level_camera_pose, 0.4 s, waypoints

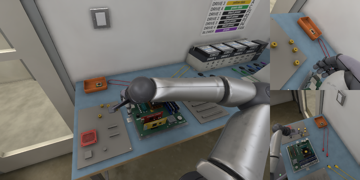R -37 387 325, -5 100 0, -35 -2 94, 70, tips 13 -2 104, 17 80 105, 3 80 105, -10 80 102. Base. Head -30 42. Camera 476, 0 67 74, 100 0 0
R491597331495600500465498594070t500500500i500500500m500500500r500500500 B500500500 E500500

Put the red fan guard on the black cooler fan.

R454600310499600500467500595070i500501500 E499500
